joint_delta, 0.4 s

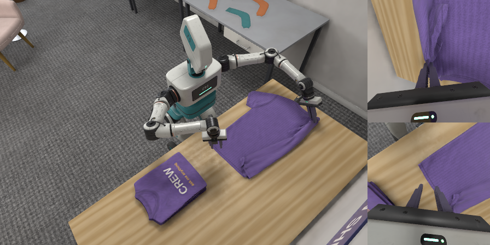R joints 117 44 -103 103 -66 85 -83, 440 -165 879, 1 14 -99, 64 76 11, 40. L joints 101 57 -102 70 -91 56 -75, 675 445 829, 56 0 -83, -83 0 -56, 6. Torso joints 189. Base. Camera 923 -647 2097, -50 29 -82, 61 79 -8

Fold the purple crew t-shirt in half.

L495520482533490473519498 B500500500
